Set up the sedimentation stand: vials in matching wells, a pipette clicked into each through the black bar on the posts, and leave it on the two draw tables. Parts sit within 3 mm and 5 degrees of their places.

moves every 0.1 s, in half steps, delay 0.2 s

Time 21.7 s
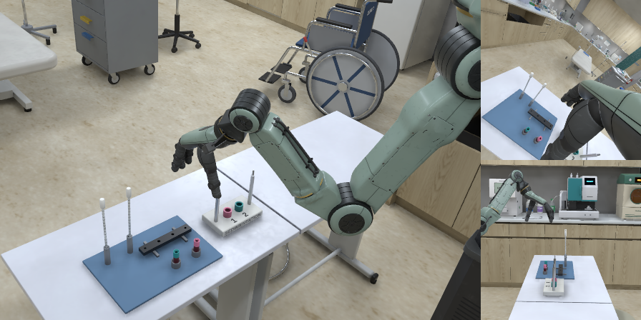C534 R487673481500600500429500570116t519487648i527625649m505626650r484626645e575674462

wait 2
Ri501500500m501500500r500488501
Ri502500500m502500500r500451492
Ri503500500m502500500r502431465
Rm502500500r503443438
Rr504475447
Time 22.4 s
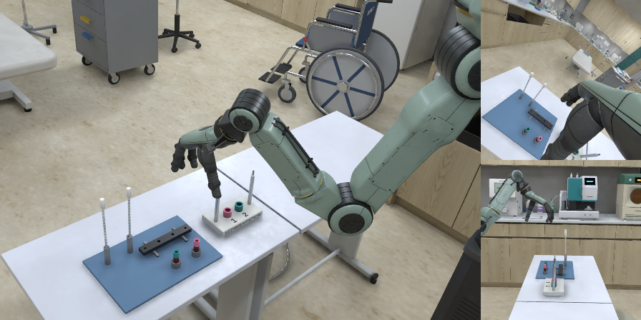C534 R487673481500600500429500570116t519487648i529625649m507626650r483588642e575674462

hold
Rr500500492
Ri500499500
R501510506t500504501i500494501m500496500
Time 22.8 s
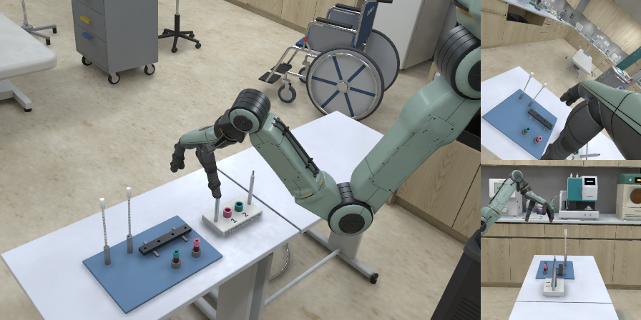C534 R487673481500600500429500570116t519487647i530625649m508626650r487548581e575674462

R503526512t500507501i500491501m500493500
R504548524t500509501i500489500m500490500
R505570532500502500500t500510500i500490500m500490500
R507584536t500510500i500490500m500490500
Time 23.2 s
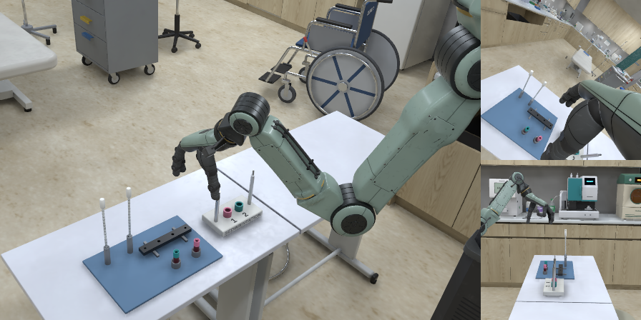C534 R487676482500600500429500570110t520491648i530618650m508622650r487548580e577675462

R507592536500504500500t500510500i500490500m500490500
R508596532t500510500i500490500m500489500
R506598528500504503500t500511500i500490500m500489500
R505600527t500511500i500490500m500489500
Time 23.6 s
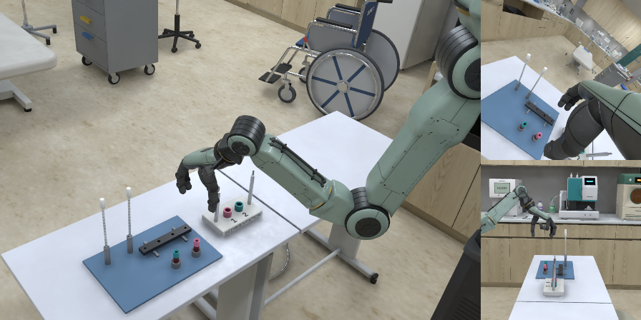C534 R489696490501600500430501572080t520506649i530603650m508607650r487548580e587678464

R504598521t500510500i500489500m500490500
R503592515502502501500t500510500i500489500m500490500
R503578510t500509500i500495500m500489500
R502558504t500508500i500496500m500495500
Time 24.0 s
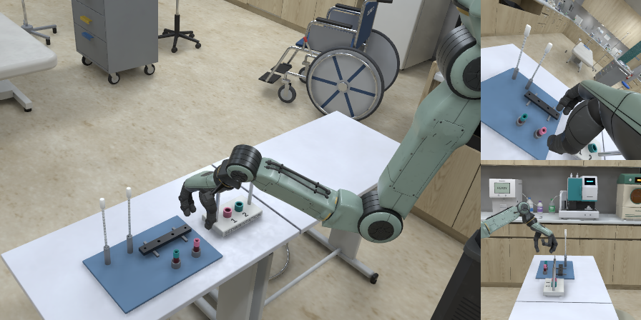C534 R490715495501600499431501573056t520518649i530591650m508594650r487548580e595680464

R500536500t500503500m500496500
R500518500t500499500i500499500m500499500
Rt500503499i500497499m500496499r500500499
Rt500502500i501500500m500499500r500501500
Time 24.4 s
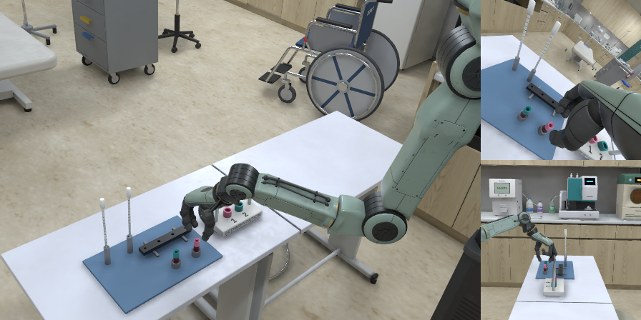C534 R490729496501600500432500573038t520527649i530583650m508584650r487548580e598681464

R500500500500502500500t500503500i500499500m500499500
Rt500506499i500498499m500498499r500500498
Rt499500500i500501500m500501500r500499500
Rt500499500r500500501
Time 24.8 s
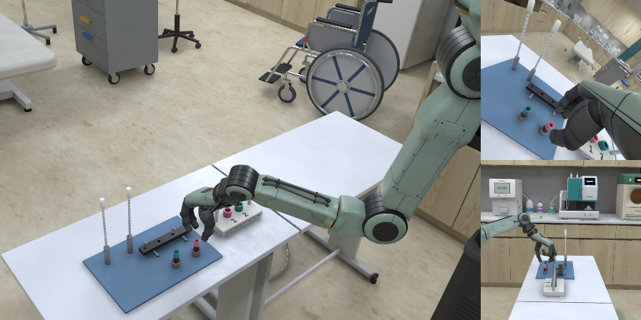C534 R490729496500600500433500574034t520529649i531582650m508582650r487549579e598681464

hold
hold
R500510497t500503500i500496500m500496500
R501524496t500504500i500495500
R501532496t500504500i500495500m500495500
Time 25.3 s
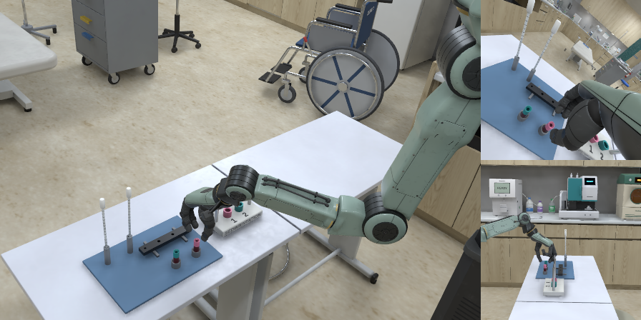C534 R490730496500600500433500574035t520530648i531583650m508583650r487549580e598681464

R500534497t500503500i500495500m500495500
R501530498t500503500i500495500m500495500
R502522501t500503500i500495500m500495500
R500514500t500503500i500495500m500495500
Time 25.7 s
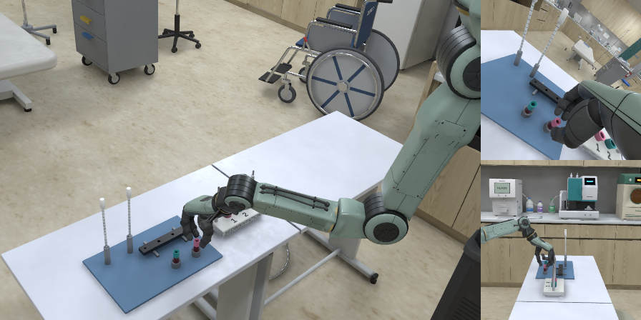C534 R490737496501600500433500574023t520534648i531576650m508576650r487549580e598681464

R500506500t500503500i500495500m500495500
Rt499504500i500495500m500495500
Rt499504500i500494500m500495500
Rt500501500i500498500m500495500
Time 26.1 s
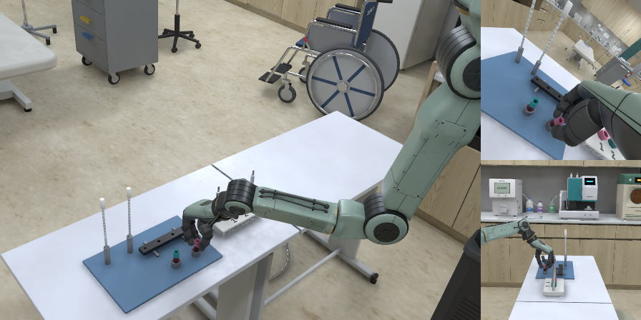C534 R490739496500600500433500574013t520538648i531570650m508570650r487549580e599681464

Rt500499500i500500499m500498500
Rt501505499i499497499m500499499r500500499
Rt501507498r500500496
hold
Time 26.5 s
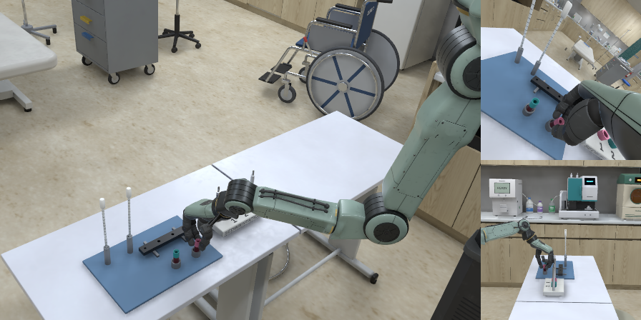C534 R490739496500600500433500574011t519538649i531568650m508566650r487549580e599681464

Rt500504499r500500496
Ri499496499m500498499r500501497
hold
hold
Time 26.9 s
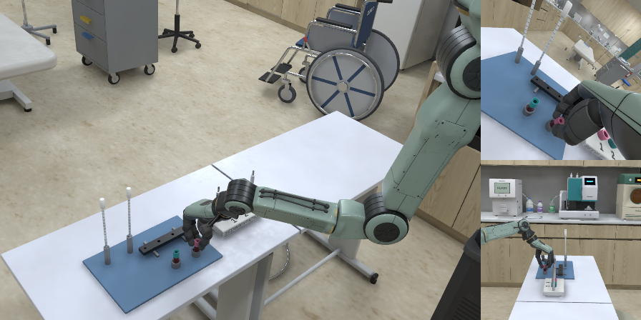C534 R490739496500600500433500574009t519540648i531568651m508567650r487549575e599681464

R500488500
R500472500
R500454503
R501438506t501505499r500500499
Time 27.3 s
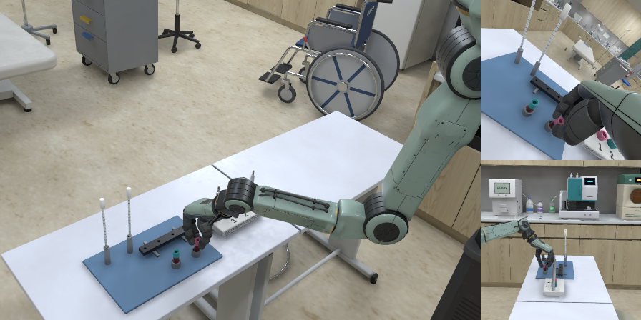C534 R490737496500600500433500574009t519539649i531567651m508567650r487550574e599681464

R500424516
R499416530t501506499r500500498
R499412543
R502412552
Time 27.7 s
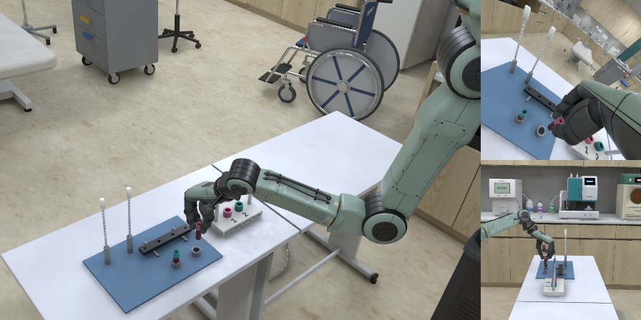C534 R490723498500600500433500574009t519540649i531567651m508567650r487550573e598681464

R508416557500500497500
R511418560
R518424565501500496500
R524430570
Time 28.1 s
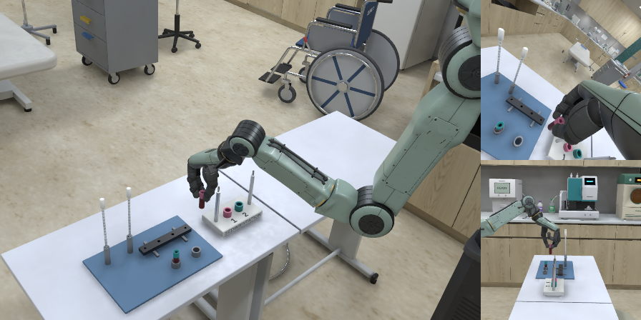C534 R491704510501600500433501574009t519540649i531567651m508567650r487550572e592679468

R533444572
R542464569500500497500
R546496562
R547532550502500497500
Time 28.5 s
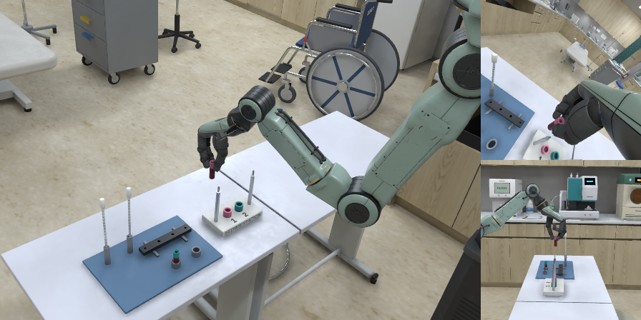C534 R498690525502600500432502574009t519540649i531567651m508567650r487550572e586677474

R542564533
R532586520501500498500
R524596511
R515600507
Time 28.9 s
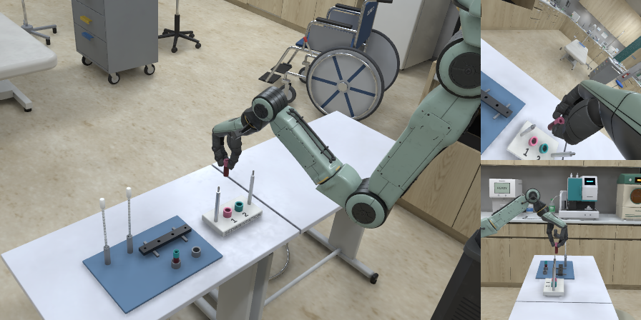C534 R507699535504600500432503573009t519540649i531567651m508567650r487550572e593679475

R510594503501502498500
R506582499
R501560498
R501538498
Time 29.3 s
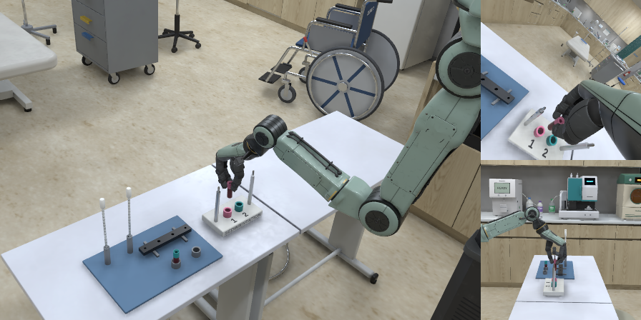C534 R511720536505600500433504574009t519540649i531567651m508567650r487550572e600681471

R500518500
hold
hold
hold
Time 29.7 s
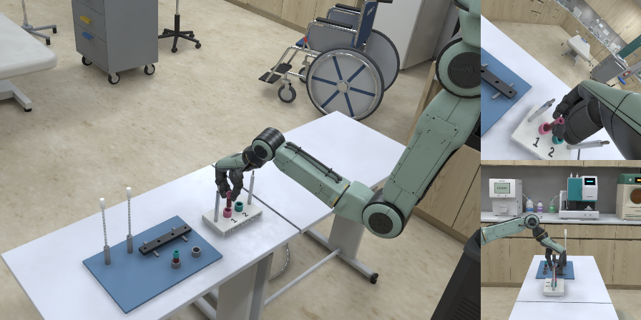C534 R511727536505600500433503574009t519540649i531567651m508567650r487550572e602681470

hold
R497502495
R496506489
R496510492
R500512497
R500514500
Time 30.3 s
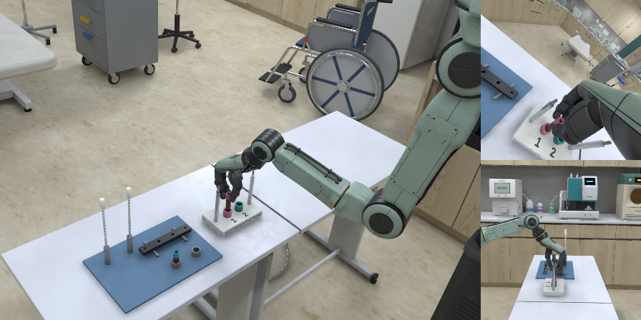C534 R510728535505600500433503574009t519540649i531567651m508567650r487550572e602681469

R500516500
R502518501499500504500t500504499
R504520501497500508500t500503499
R506518502497500508500r500500501
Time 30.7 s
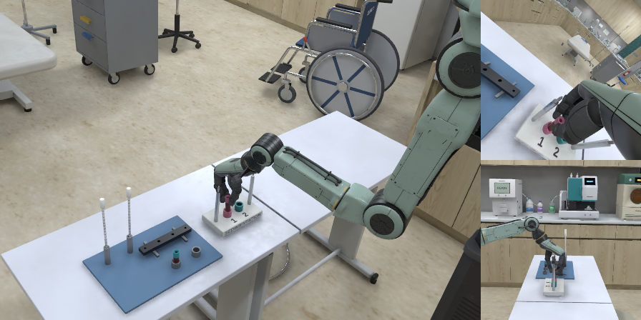C534 R510730535505600500433503574008t519540649i531567651m508567650r487550572e603681469

R503512502m500499500
R502506501t501504499
hold
hold
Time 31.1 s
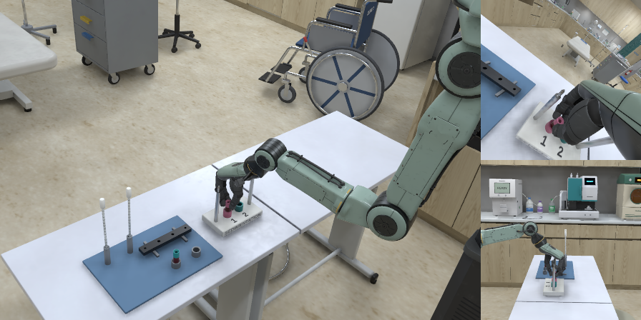C534 R511734535501600499433502574009t519540649i531567651m508567650r487550572e605681468

hold
hold
hold
Rt500502499i500499499
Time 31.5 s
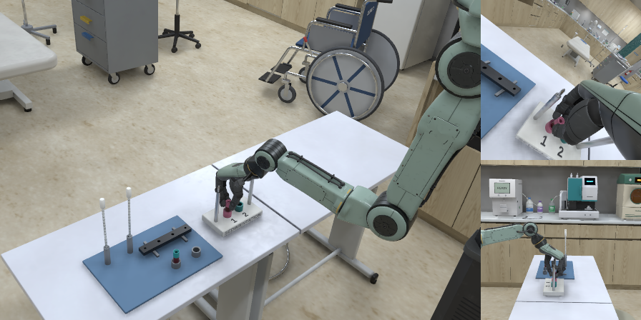C534 R511735535501600499433501574009t519540649i531567651m508567650r487550572e605682468

R500498500t500499500i500499500m500499500
Ri500501500m500501500
hold
Rt500499500i500502500m500502500
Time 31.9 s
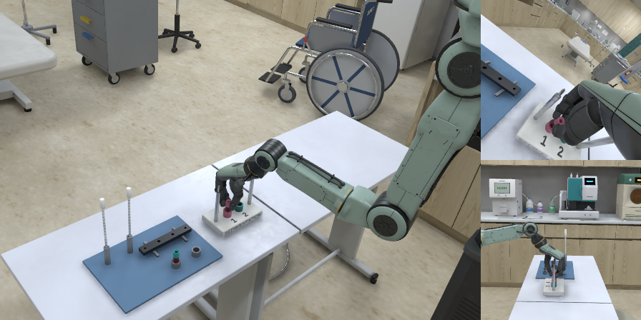C534 R511735535501600499433501574010t519539649i531567650m508567650r487550572e605682468

R500496500i500502500m500502500
R500480500t500495500i500505500m500506500
R498456499t500493500i500510500m500510500r500499503
R498430499501500498500t501491500i500512500m500511500r500499505
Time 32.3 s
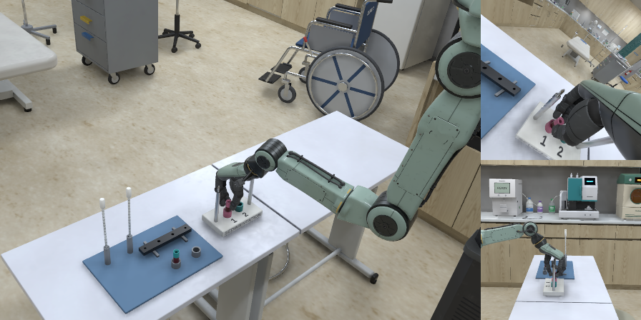C534 R511734535501600499433501574013t519538649i531569651m508569650r487550572e605682468

R498410496502500497500t501495500r500499505
R495398491504500495500t500499500r500500504
R490394487505500494500
R485394480505500491500t500502500
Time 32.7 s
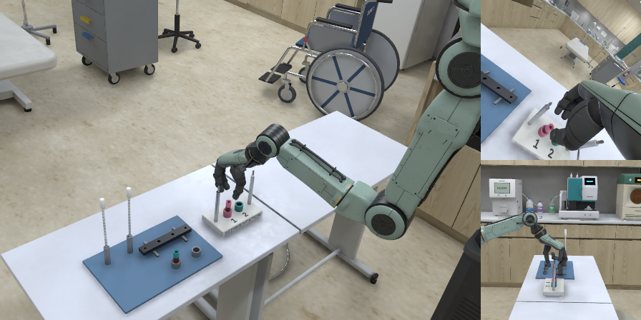C534 R510720535501600500433501574033t519529649i531581650m508581650r487549577e603681469

R481396472506500489500t500501500
R476400466507500491500
R471404456507500491500
R462412445506500489500
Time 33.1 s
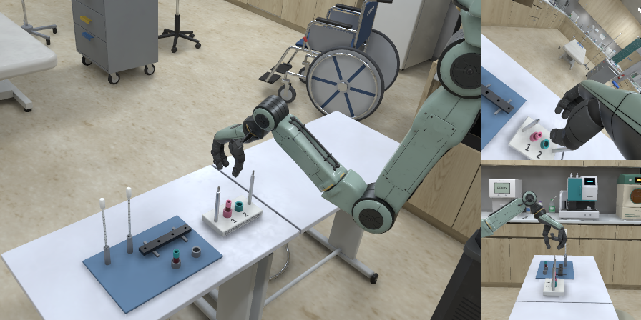C534 R508697531506600505433501574033t519530649i531582650m508582650r487549579e594680473

R455424434506500489500
R448446424509500489500
R442468416509500489500
R440498412509500489500
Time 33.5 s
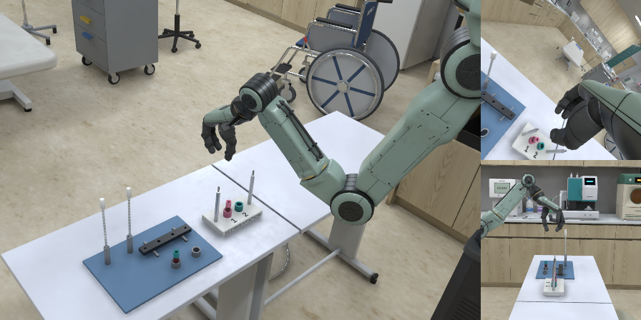C534 R502679521512599510433500574033t519530649i531582650m508582650r487549579e579675473

R443526414509498489500
R449554422507498491500
R455572434506500492500
R464586446508500493500
